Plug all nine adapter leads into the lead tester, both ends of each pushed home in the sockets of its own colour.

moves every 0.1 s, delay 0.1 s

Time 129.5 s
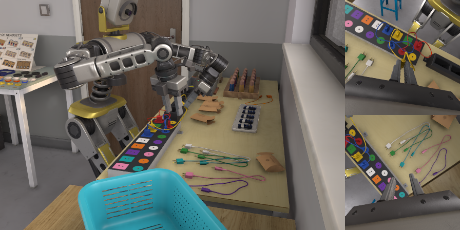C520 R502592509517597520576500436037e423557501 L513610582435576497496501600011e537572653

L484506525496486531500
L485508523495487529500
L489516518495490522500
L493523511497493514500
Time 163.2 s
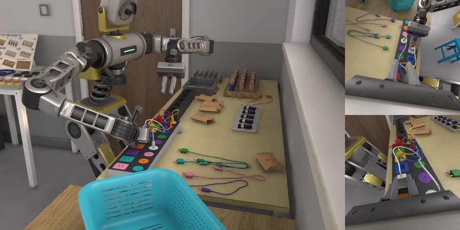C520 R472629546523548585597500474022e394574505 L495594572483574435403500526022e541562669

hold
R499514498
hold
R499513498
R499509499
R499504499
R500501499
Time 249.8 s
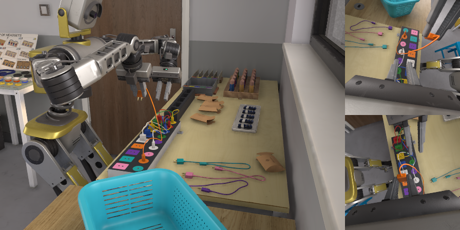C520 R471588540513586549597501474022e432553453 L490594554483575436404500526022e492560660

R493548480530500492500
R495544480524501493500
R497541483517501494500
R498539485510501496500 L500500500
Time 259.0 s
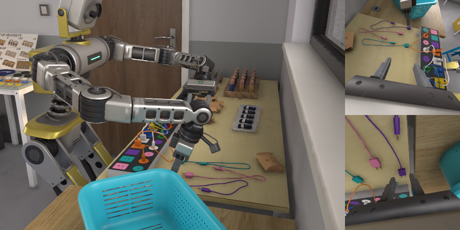C520 R500632479462592507481500402037e450571467 L524606554481568429404500526060e494571653

R494517501501500508500
R496515501
R498511501500500501500
R499506500
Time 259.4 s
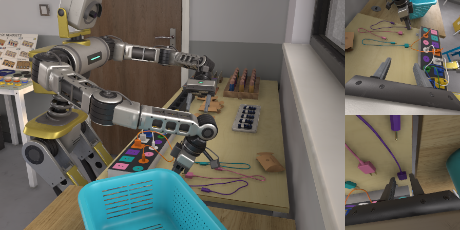C520 R498639480451587510481500402037e454575473 L524607554481568429404500526060e494571653

R500503500
hold
hold
R500501500500500500463
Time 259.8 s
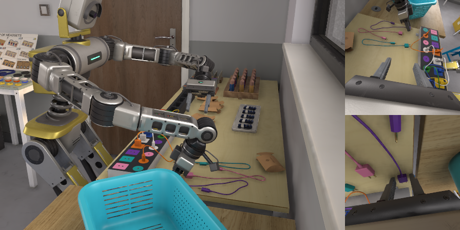C520 R497640480451587510481500402037e454576474 L524606554481568429404500526060e494571653

hold
hold
hold
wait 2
R500489499500499499500 L500500500500500500510
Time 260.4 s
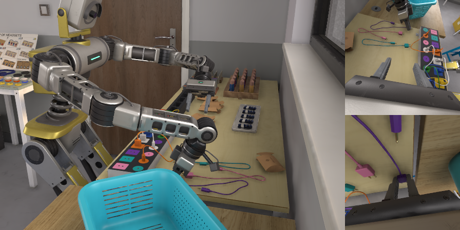C520 R497640480451586510481500402022e454576474 L524606554481568429404500526060e494571653

R502475499500498498500
R506459497499495493500
R510450495499491489500e491466482
R513445493499488485500e487461481
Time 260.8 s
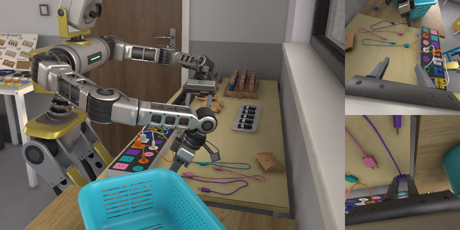C520 R499631480455589507485500401022e452571470 L524607554481568429404500527070e494571653

R515444492500486483500
R517443492501486483500
R518442493502486483500
R517442495502486483500 L500501498499500500500
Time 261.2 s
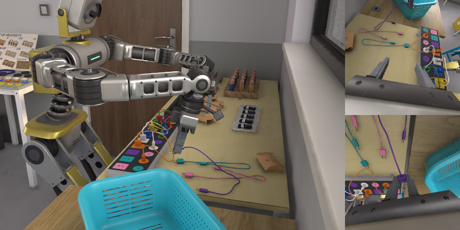C520 R505607476477597500504501400022e447557463 L524606554481568429404500527070e494571653

R516442495503486483500 L499501496
R514441497505485483500 L498501494499500501500
R512441499506484483500 L498502493498500501500
R509441501506482483500 L498502492
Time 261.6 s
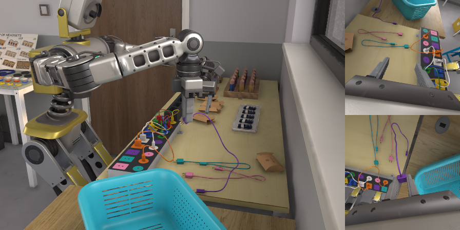C520 R512581474502600503526502403022e443547461 L523607553480567428404500527070e494572652

R506441503507481484500 L498502491498500500500
R503442505509479484500 L498502491498500500500
R502445508510476485500 L497503491497500501500
R502451511511473486500 L497502491
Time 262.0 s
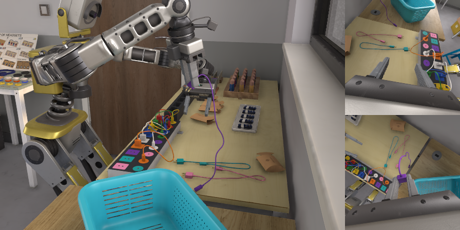C520 R514556476524596517553502415022e440540460 L522608549480565426404500527070e494574650

R502458515512472487500 L498502491498500501500
R502467520512472489500 L498502491498500500500
R501474526511472492500 L498503491498500500500
R499481532509476494500 L498502491497500501500
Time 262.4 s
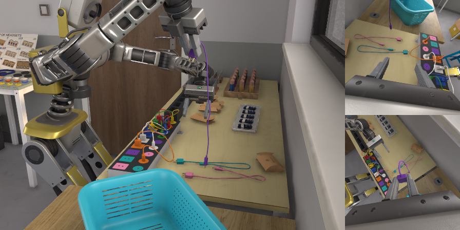C520 R515537482529585544582502443022e443535464 L521609545479562424404500527070e494576648

R497487537507481496500 L498502492e501501496
R494492539505487497500 L497502492498500500500
R493495539503492499500 L498501493498500500500
R492498532502497500500 L498501494
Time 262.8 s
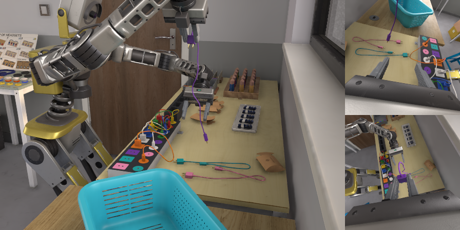C520 R514531497519578560595500470022e448534469 L520610541479559422404500527070e495577646

R493500525501499500500 L499501496499500500500
R495500512 L499502497
R498499504
L500500499
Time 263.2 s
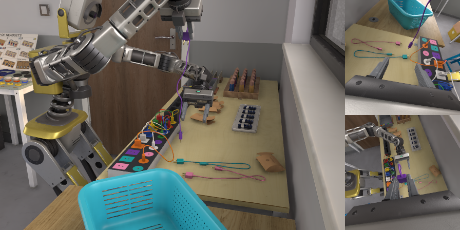C520 R511530508517577562596500473022e448536468 L520610539478558421404500527070e495578645

hold
hold
hold
hold
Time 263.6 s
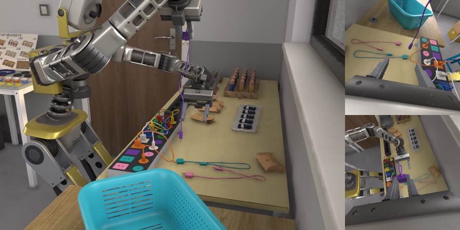C520 R511530508517577562596500473022e448536468 L520610539478558421404500527070e495578644

hold
hold
hold
hold
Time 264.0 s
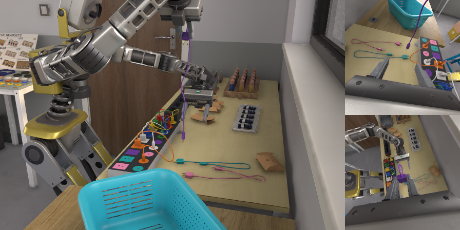C520 R511530508517577562596500473022e448536468 L520610539478558421404500527070e495578644

hold
hold
hold
L496505490501500499474
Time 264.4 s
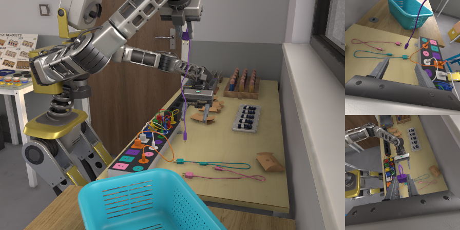C520 R511530508517577562596500473022e448536468 L520610539478558421404500527070e495578644

L491510478502500497500
L486514468503500496500
L485516464504499495500
L487513464503499496500
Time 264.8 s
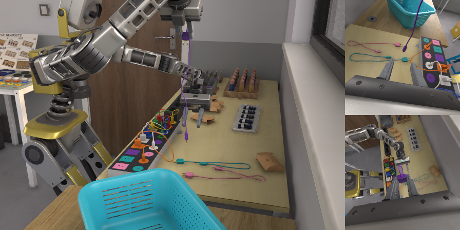C520 R511530508517577562596500473022e448536468 L516614531480561423404503527044e496578639

L490507468502500497500
L494503477
L497501485
L499500493
